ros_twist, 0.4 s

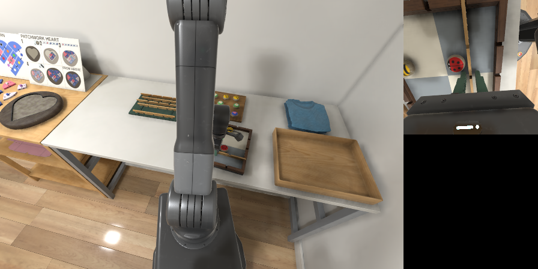R 351 -115 849, 0 0 -100, -91 41 0, 20. Base. Camera -93 -8 1512, 63 -6 -77, -10 -100 0

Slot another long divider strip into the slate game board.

twist: {linear: {x: 0.046, y: 0.035, z: 0.108}, angular: {x: 0.00, y: 0.00, z: 0.02}}
gripper: {position: 0.020}
cmd_vel: {linear: {x: 0.000, y: 0.000}, angular: {z: 0.000}}
